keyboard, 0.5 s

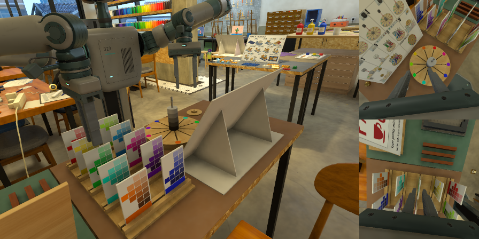R -241 263 468, 0 100 0, -71 -1 71, 21. L 14 233 815, 0 93 -37, -100 0 0, 58. Base. Camera 431, -2 43 90, 100 6 0

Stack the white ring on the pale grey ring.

R> d1 L> d81 f106 w56
